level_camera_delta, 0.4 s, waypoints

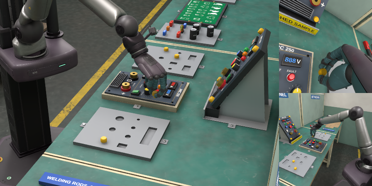R 56 796 1344, 0 100 0, 76 0 -66, 12, tips 15 32 125, 25 58 126, 6 59 125, -10 41 58, -21 41 53. Base. Camera 870, 0 51 86, 100 0 0

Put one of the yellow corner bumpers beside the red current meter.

R566500590500482500488t502513496i498492497m500495498r499502498l500501498
